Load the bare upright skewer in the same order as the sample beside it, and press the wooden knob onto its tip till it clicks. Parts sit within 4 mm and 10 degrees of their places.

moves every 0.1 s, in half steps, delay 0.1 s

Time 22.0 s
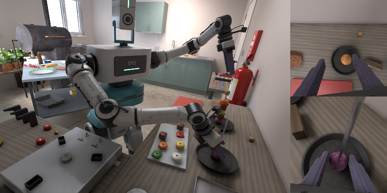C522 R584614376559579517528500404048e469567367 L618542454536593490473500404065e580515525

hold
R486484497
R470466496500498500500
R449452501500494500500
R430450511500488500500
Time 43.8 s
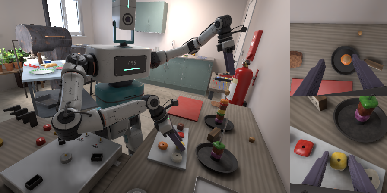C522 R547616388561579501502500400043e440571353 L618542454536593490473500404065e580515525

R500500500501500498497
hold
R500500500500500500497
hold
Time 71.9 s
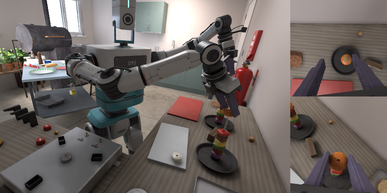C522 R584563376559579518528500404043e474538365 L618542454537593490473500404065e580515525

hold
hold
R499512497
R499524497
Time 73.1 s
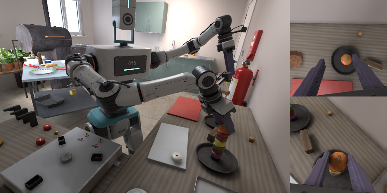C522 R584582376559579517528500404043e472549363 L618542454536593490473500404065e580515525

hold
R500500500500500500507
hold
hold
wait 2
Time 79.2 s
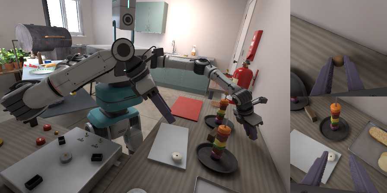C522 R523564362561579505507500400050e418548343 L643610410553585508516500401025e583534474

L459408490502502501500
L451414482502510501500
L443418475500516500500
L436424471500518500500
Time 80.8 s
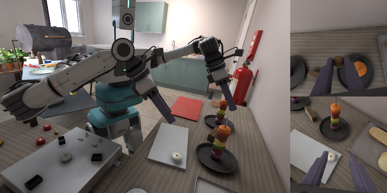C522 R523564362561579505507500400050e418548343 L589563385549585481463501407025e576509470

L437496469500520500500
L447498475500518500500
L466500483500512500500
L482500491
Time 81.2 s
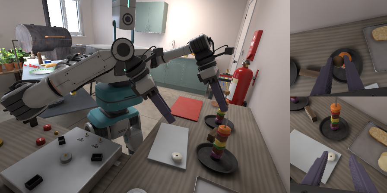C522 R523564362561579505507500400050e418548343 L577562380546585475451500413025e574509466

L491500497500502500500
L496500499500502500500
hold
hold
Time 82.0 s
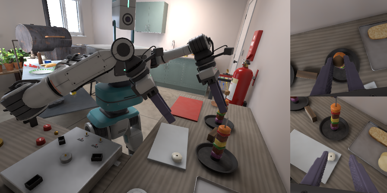C522 R523564362561579505507500400050e418548343 L579563377546585474450500414025e573510465

L516516491
L506518496
L503518499
L500520500
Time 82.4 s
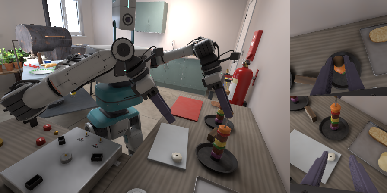C522 R523564362561579505507500400050e418548343 L582567375546585474450500414025e574511464

L500520500
L503516499
L503516499
L505522498
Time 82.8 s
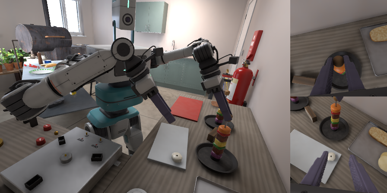C522 R523564362561579505507500400050e418548343 L582569375546584473450500414025e574513464

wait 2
L505522498
hold
L505520498
L503510499
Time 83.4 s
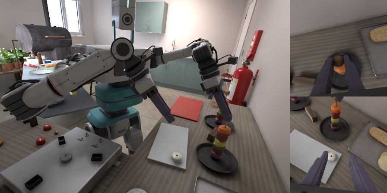C522 R522564363561579505507500400050e418548343 L582569375547584473450500414025e574513464

L500500500
L498496499
hold
L498494499
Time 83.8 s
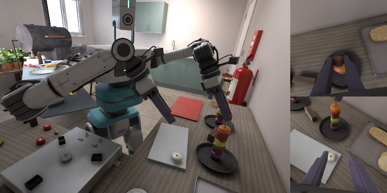C522 R523564362561579505507500400050e418548343 L582569375546585474450500414025e574513464

hold
hold
L498494499498500499517
hold
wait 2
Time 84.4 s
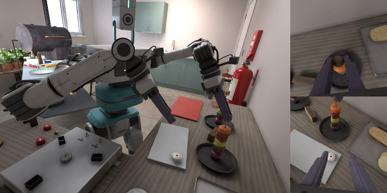C522 R523564362561579505507500400050e418548343 L582568374546585473450500414042e574512464

hold
L501504503
hold
hold
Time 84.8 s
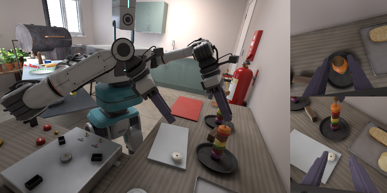C522 R523564362561579505507500400050e418548343 L582569375546585473450500414042e574512464

hold
L495486502
L489468507
L479450518
L472444530e493464519
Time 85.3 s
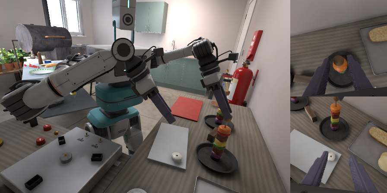C522 R523564362561579505507500400050e418548343 L580564376546585473450500414042e574509466

L467452552
L462468569502500501500
L461478579
L461484584
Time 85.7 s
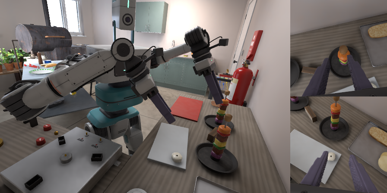C522 R523564362561579505507500400050e418548343 L572555388546585473449500414042e575504475

L463488580
L467488569e506486543
L475492553e501486532
L483496534
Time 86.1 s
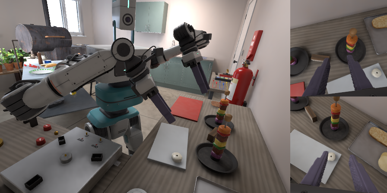C522 R523564362561579505507500400050e418548343 L565552404546585473449500414042e577501484

L492498516
hold
hold
hold
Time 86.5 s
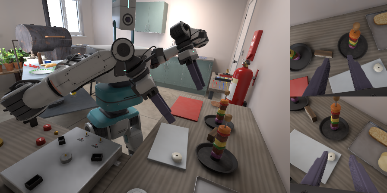C522 R523564362561579505507500400050e418548343 L563551407546585473450500414042e577501486

hold
hold
hold
hold
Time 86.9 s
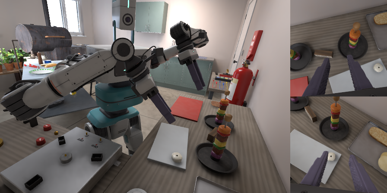C522 R523564362561579505507500400050e418548343 L563551407546585474450500414042e577501485

hold
hold
hold
hold
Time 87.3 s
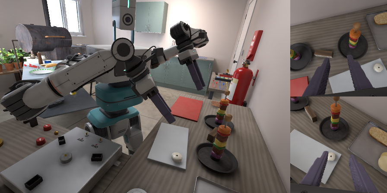C522 R523564362561579505507500400050e418548343 L563551407546585474450500414042e577501485

done
